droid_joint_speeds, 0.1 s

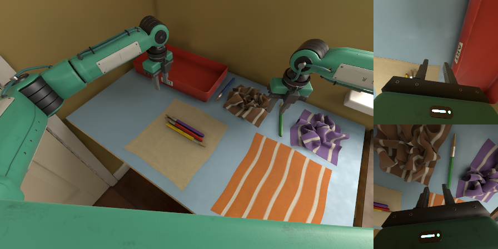R joints 91 53 -99 106 -92 81 -125, 567 -280 86, 0 1 -100, -4 -100 -1, 34. L joints 72 27 -70 81 71 -99 -72, 676 146 82, 0 1 -100, 85 -52 0, 40. Torso joints 553. Base. Head 4 54. Camera 129 4 574, 58 4 -81, 7 -100 0

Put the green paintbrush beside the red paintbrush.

[-0.07, 0.13, -0.01, -0.11, -0.05, -0.03, 0.26, 0.69, 0.00, 0.00, 0.00, 0.00, 0.00, 0.00, 0.00, 0.64, 0.000, 0.000, 0.000, 0.00, 0.00, 0.00]
